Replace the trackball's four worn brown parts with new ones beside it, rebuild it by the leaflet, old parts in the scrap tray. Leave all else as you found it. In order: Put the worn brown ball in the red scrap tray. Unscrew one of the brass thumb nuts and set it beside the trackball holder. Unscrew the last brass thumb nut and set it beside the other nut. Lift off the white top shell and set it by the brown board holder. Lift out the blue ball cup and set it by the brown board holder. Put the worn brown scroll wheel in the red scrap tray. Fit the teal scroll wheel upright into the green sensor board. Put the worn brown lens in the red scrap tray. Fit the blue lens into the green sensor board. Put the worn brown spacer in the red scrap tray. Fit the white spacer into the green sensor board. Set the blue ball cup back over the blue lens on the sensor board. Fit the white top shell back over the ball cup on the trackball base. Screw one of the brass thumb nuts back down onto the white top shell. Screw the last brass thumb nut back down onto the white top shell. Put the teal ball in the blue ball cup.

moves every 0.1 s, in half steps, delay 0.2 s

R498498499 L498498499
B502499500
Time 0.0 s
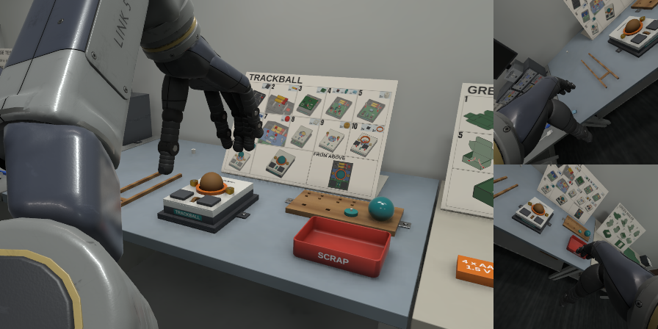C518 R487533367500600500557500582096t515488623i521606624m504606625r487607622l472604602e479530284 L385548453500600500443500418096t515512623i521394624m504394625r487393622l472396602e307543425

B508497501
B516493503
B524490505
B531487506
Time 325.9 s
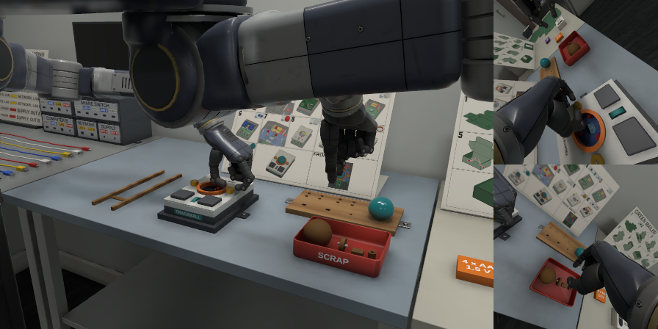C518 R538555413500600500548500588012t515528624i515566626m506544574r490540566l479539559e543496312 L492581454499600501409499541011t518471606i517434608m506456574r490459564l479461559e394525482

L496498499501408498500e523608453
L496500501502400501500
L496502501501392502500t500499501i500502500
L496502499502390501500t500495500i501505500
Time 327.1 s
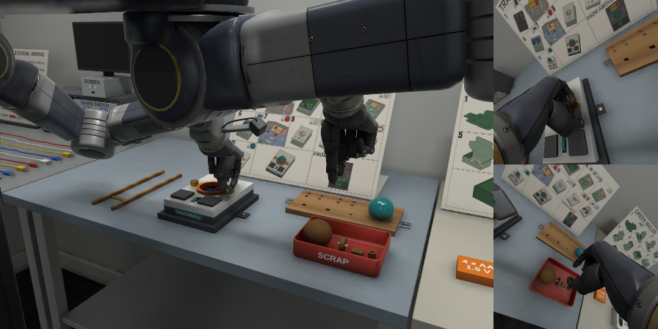C518 R539556413499600500548500588012t515528624i515566626m506544574r490540566l479539559e543496313 L491582454501600500468500405006t518469606i518439607m506457573r490459565l479461559e416553465

L499502502501612502500i501505498m500500497l500500498
L500502500500606500500t499496499m500500497r500500497l500499498e427464526
L500504500498600499500i501506497m500500497r500499497l501499498
L500504500498594499500
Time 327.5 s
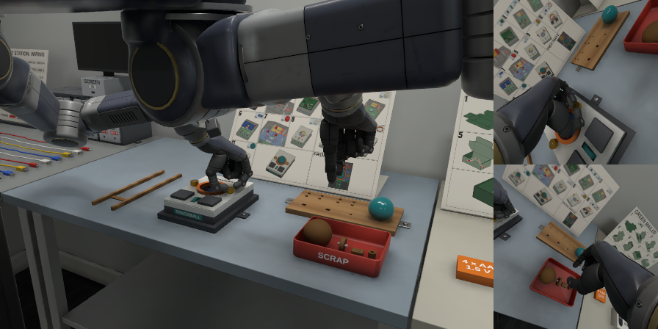C518 R538555413500600500548500588012t515528624i515566626m506544574r490540566l479539559e543496312 L491582454499600500412500453005t519468606i518439608m506456569r490460561l479461555e398548472

L500502500500592500500t499496498i501507497m500500497r500499498l500499498
L501502498501590498500e516468515
L501502498499592498500m500499498r500499498l500499498
L501502498498596499500
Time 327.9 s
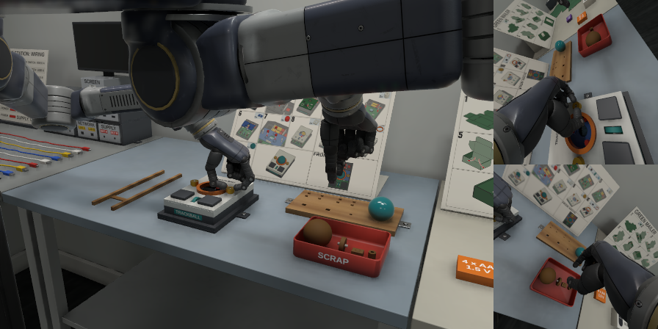C518 R538555413500600500548500588012t515528624i515566626m506544574r490540566l479539559e543496312 L492582454499600501403499522005t519468606i518439608m506456566r490459558l479460553e392540477

L501502498500602500500
L499502498500608500500m500499499r499499499l500499499e595474495
L499502496500612500500
L499502496500612500500e613456480
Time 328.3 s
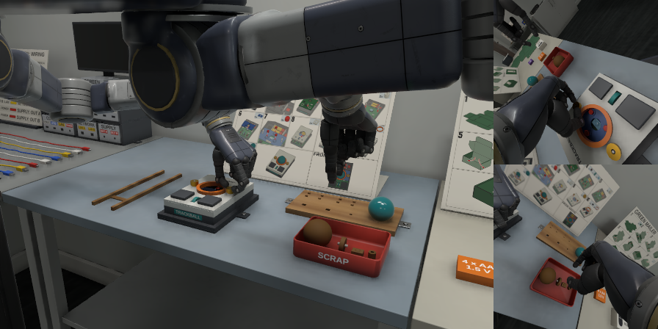C518 R538555413500600500548500588012t515528624i515566626m506544574r490540566l479539559e543496312 L492582454500600501441499580005t519468606i518439608m506456564r490458557l479459551e403537478

L497502495499612502500
L497502495499614502500e609460456
L497502497498602501500t499498499i501504498
L497502497500578500500t501500500i500501500
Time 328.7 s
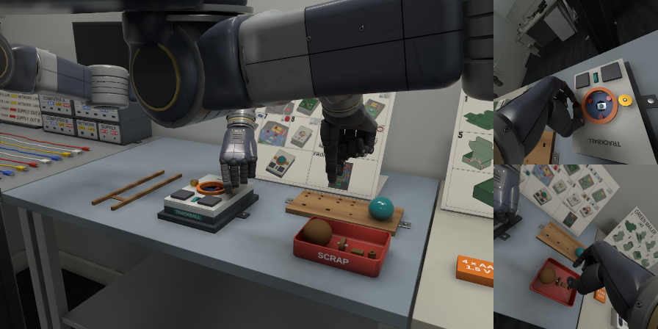C518 R538555413500600500548500588012t515528624i515566626m506544574r490540566l479539559e543496312 L492582453500600501519499598006t519467606i518439608m506455563r489457556l478458551e426528473

L497500497500550500500t500502500i500499500
Lt500504501i500497500
L497500497499506502500t499504501i499496500
Lt500502500
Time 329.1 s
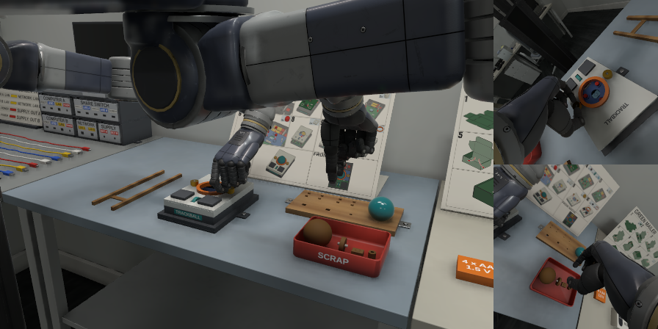C518 R539555413500600500548500588012t515528624i515566626m506544574r490540566l479539559e543496312 L492582453500600500571500570007t519468606i518439608m506455563r489457556l478458551e439524466

Lt499501500m500501504r500502502l500501501
Li500499500m500502507r501503504l501502505
L498498499500496500500t499500500m500502507r500502506l500502504
L498498499501478498500t499500500m500500506l501502504
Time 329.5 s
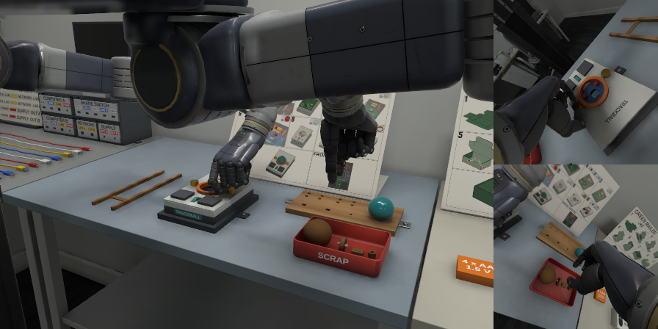C518 R539555413500600500548500588012t515528624i515566626m506544574r490540566l479539559e543496312 L492582453500600500572500569011t519471606i517435608m506455564r490458556l478458551e440524466

L498498501501452498500m500500504r500500502l500501504e470506522
L498496501500422500500m500500503r500500502l501501504
L499496502500400500500m500500502r500500502l500500503e419526540
L498496501498392499500r500500502
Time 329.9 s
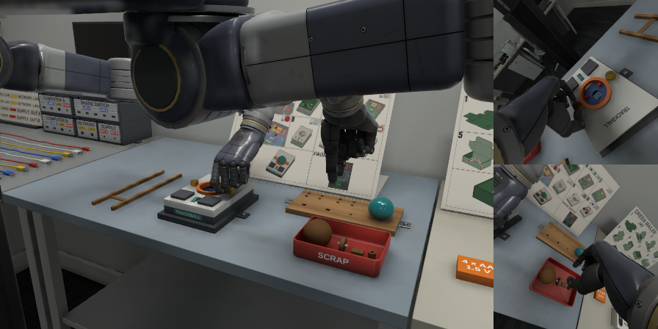C518 R539555413500600500548500588012t515528624i515566626m506544574r490540566l479539559e543496312 L492582453500600501558499581011t518472606i517434608m506456572r490460562l478461556e436525468

L498494501499390498500r500500502e392532534
L498496501499388498500r500500502
L498498501499390498500e395524516
L498498501500396500500
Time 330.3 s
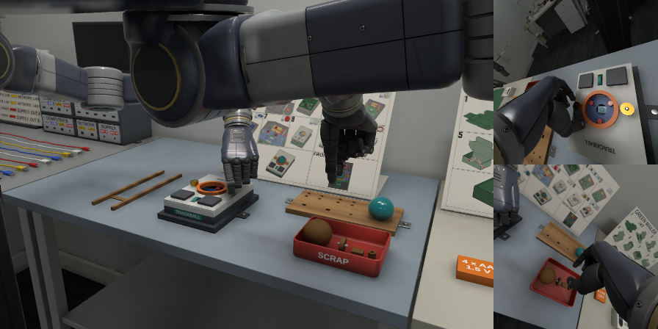C518 R538555413499600500548500588012t515528624i515566626m506544574r490540566l479539559e543496312 L492581454500600501484499599011t518472606i517434608m506457574r490460564l478461559e416531477

L496498501500400500500
L496500501499404498500
L494500498499408498500e459542483
L495500496500408500500e485588460
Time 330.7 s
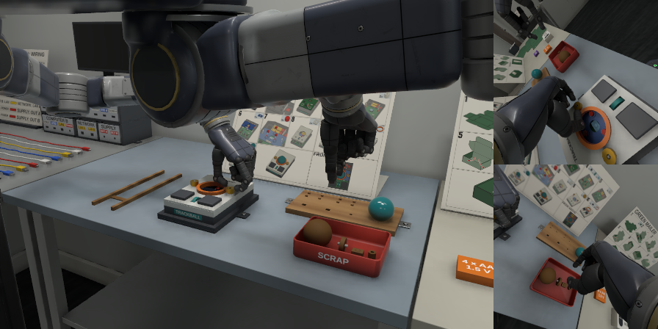C518 R538555413500600500548500588012t515528624i515566626m506544574r490540566l479539559e543496312 L492581454499600500414499550011t518472606i517434608m506457574r490460566l478461559e393534479

L498498499500402500500e512604445
L498498501500396500500
L496502501502392501500
L496502499501390502500t500495500i501505500
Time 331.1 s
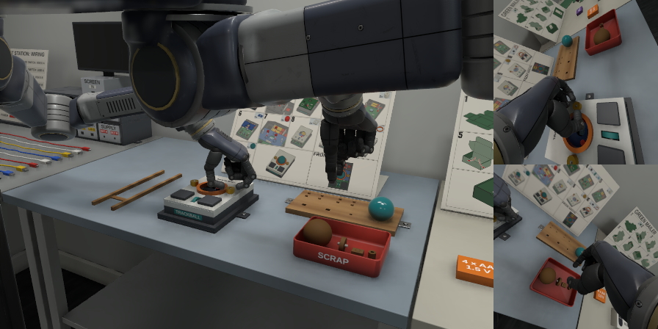C518 R538555413500600500548500588012t515528624i515566626m506544574r490540566l479539559e543496312 L492581454500600499400500491011t518472606i517434608m506457574r490460566l478461559e392549472

L494502498501388502500
L494504498501392502500i500505500e598510467
L495504496501412502500t500502500i500503500
L497504497501444502500t501500499i500502499l501500500
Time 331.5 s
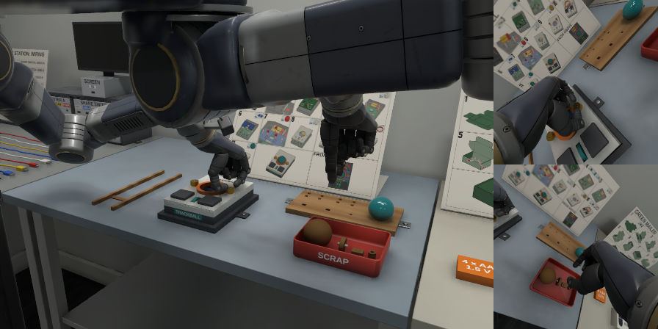C518 R538555413500600500548500588012t515528624i515566626m506544574r490540566l479539559e543496312 L491581454501600499438500422007t517469606i518438608m506457574r490460566l478461559e407557465

L496504499501494502500t501497498i501504497m500500497r500500497l501500498
L496504499501540502500t501497499i501502498
L496502501499578502500t500496499i500504499m500500497r500500497l500500497e430494531
L498502501499602502500m500500497r500500497
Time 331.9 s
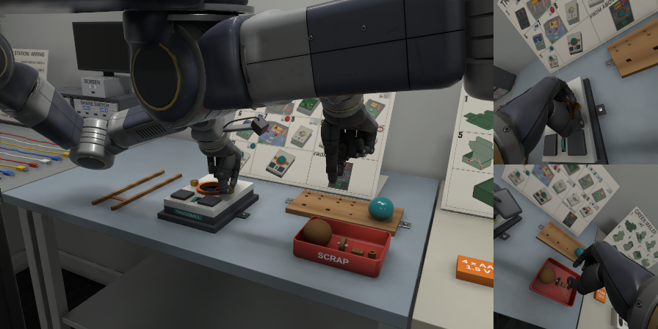C518 R539556413499600500548500588012t515528624i515566626m506544574r490540566l479539559e543496313 L491582454501600500469500405006t518469606i518439607m507456572r490460564l479461558e414558462

L499504502500610500500m500500497l500499498e405482532
L500504500500612500500i501504498r500499498
L500504500500606500500
L500504500500600500500
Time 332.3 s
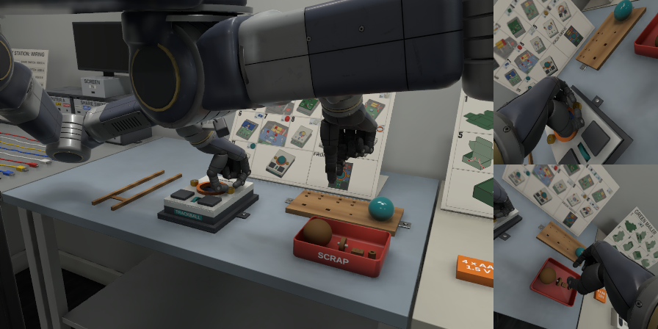C518 R538555413500600500548500588012t515528624i515566626m506544574r490540566l479539559e543496312 L491582454500600500418500442005t518468606i518439608m507456569r490460561l479461556e400555467

L500504500500598500500
L500502500500598500500
L501502498500600500500
L501502498499604498500
